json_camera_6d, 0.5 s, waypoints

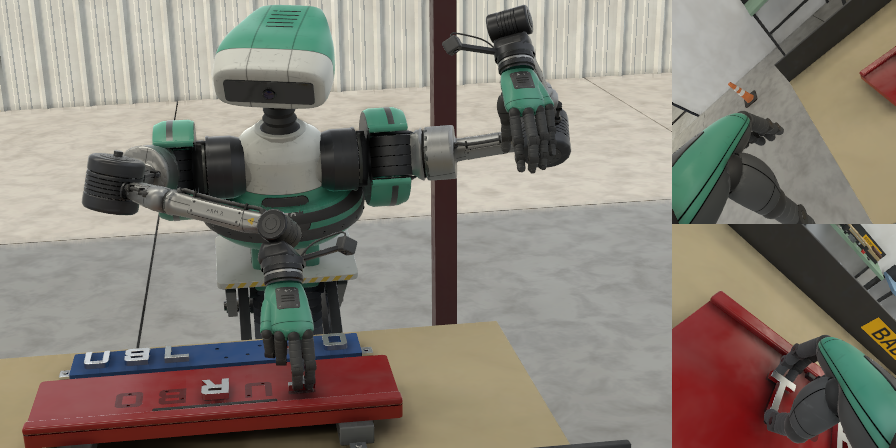R -53 225 1633, 3 95 32, 12 31 -94, 40, tips 15 19 124, 24 74 125, 6 74 125, -10 43 56, -22 42 51. L 291 -112 1769, 4 94 33, -11 -32 94, 96, tips 15 12 123, 21 -106 124, 4 -106 125, -13 -107 122, -28 -104 102. Base. Camera 811, -4 -95 -32
{"right": {"position": [-0.053, 0.225, 1.633], "rotation": [0.992, -0.070, 0.102, 0.119, 0.312, -0.943], "gripper": 0.040, "thumb": [0.015, 0.019, 0.124], "index": [0.024, 0.074, 0.125], "middle": [0.006, 0.074, 0.125], "ring": [-0.010, 0.043, 0.056], "little": [-0.022, 0.042, 0.051]}, "left": {"position": [0.291, -0.112, 1.769], "rotation": [-0.993, 0.070, -0.093, -0.110, -0.320, 0.941], "gripper": 0.096, "thumb": [0.015, 0.012, 0.123], "index": [0.021, -0.106, 0.124], "middle": [0.004, -0.106, 0.125], "ring": [-0.013, -0.107, 0.122], "little": [-0.028, -0.104, 0.102]}, "base": [0.000, 0.000, 0.000]}

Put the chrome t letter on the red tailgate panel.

{"right": {"position": [-0.052, 0.229, 1.635], "rotation": [0.992, -0.070, 0.102, 0.119, 0.312, -0.943], "gripper": 0.026, "thumb": [0.017, 0.041, 0.119], "index": [0.023, 0.061, 0.123], "middle": [0.006, 0.062, 0.122], "ring": [-0.010, 0.043, 0.055], "little": [-0.021, 0.041, 0.051]}, "left": {"position": [0.291, -0.112, 1.769], "rotation": [-0.993, 0.069, -0.093, -0.110, -0.320, 0.941], "gripper": 0.096, "thumb": [0.015, 0.012, 0.123], "index": [0.021, -0.106, 0.124], "middle": [0.004, -0.106, 0.125], "ring": [-0.013, -0.107, 0.122], "little": [-0.028, -0.104, 0.102]}, "base": [0.000, 0.000, 0.000]}
